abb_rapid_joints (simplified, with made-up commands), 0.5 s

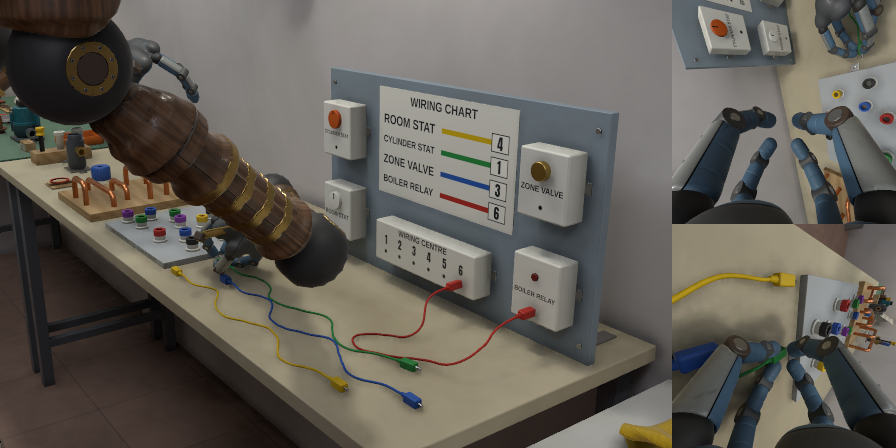R joints -4 48 -74 74 68 -46 14, 568 416 27, -4 75 -66, 69 50 53, 20, tips 0 -20 178, 19 0 177, 0 19 177, -21 2 178. L joints 107 59 -69 126 80 -75 37, 564 553 349, 72 -23 -65, -65 -53 -54, 38, tips 0 29 179, 29 0 179, 0 -28 179, -29 0 179. Torso joints 409. Base. Camera -176 -1100 632, 54 78 -30, 82 -57 -1
T_ROB_R: MoveAbsJ [-3.5,47.6,-74.4,73.8,68.1,-45.7,14.2], v10, fine, tool0;
T_ROB_R: g_MoveTo 19.6;
T_ROB_R: Set_thumb [0.0,-19.9,178.1];
T_ROB_R: Set_index [19.3,0.1,177.0];
T_ROB_R: Set_middle [-0.3,19.3,177.1];
T_ROB_R: Set_ring [-21.4,2.1,178.3];
T_ROB_L: MoveAbsJ [106.9,58.8,-69.0,126.4,80.3,-74.8,37.1], v10, fine, tool0;
T_ROB_L: g_MoveTo 37.7;
T_ROB_L: Set_thumb [0.0,28.9,178.5];
T_ROB_L: Set_index [28.7,0.1,178.8];
T_ROB_L: Set_middle [0.2,-28.4,179.0];
T_ROB_L: Set_ring [-29.0,-0.4,178.9];
Set_torso [409.1];
Set_base [0.0,0.0,0.0];

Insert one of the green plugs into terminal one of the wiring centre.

T_ROB_R: MoveAbsJ [-2.7,48.7,-73.7,77.3,66.8,-48.1,17.2], v80, fine, tool0;
T_ROB_R: g_MoveTo 14.8;
T_ROB_R: Set_thumb [0.0,-17.7,176.8];
T_ROB_R: Set_index [17.1,0.1,176.4];
T_ROB_R: Set_middle [-0.3,17.0,176.4];
T_ROB_R: Set_ring [-16.3,-0.5,176.1];
T_ROB_L: g_MoveTo 37.8;
T_ROB_L: Set_thumb [0.0,29.1,177.8];
T_ROB_L: Set_index [28.8,0.2,178.8];
T_ROB_L: Set_middle [-0.1,-28.2,178.9];
T_ROB_L: Set_ring [-29.4,-0.1,178.4];
Set_base [0.1,-0.1,0.0];
